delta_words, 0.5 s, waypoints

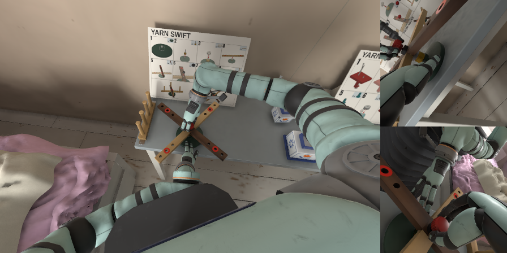R 24 577 333, 1 100 1, -57 1 -82, 22, tips 14 24 104, 17 59 105, 3 59 105. L 5 671 205, -14 99 5, -12 4 -99, 25, tips 47 -87 63, 23 -121 81, 3 -129 86. Base. Camera 671, 3 87 49, 100 -4 0

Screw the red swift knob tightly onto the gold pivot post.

R left 1 near 2 cw 62 close 15t501517494i499490497m500493498 L left 1 down 5 near 1 tipnear 2 close 15t500500500i500500500m503515513 B500500500
